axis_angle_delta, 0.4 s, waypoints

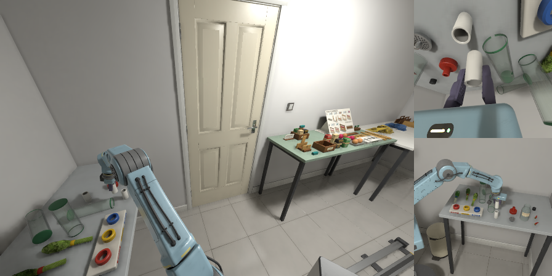R 728 -83 970, 19 14 -97, -68 74 -2, 28. Base. Camera -10 107 1541, 49 -76 -43, -84 -54 0

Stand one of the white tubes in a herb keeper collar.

position: -9.5 6.1 -0.2; rotation: 0.03 0.10 0.99 10.1; gripper: 2.4
base: 0.0 0.0 0.0
